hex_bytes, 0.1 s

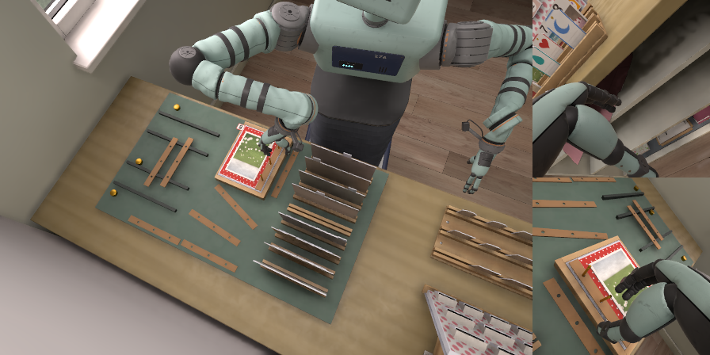R -62 938 458, 19 97 -13, -96 21 17, 42, tips 13 14 105, 18 69 105, 4 69 105. L 520 1111 430, 0 100 1, 26 -1 96, 81, tips 13 10 103, 18 -89 104, 3 -90 105. Base. Camera 1832, -10 92 37, 99 10 0

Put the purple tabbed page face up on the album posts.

82B79F7B77E57D471FB0B8007F08018037D88018007DC801800800800800800800000800800800800800800800800800800800800
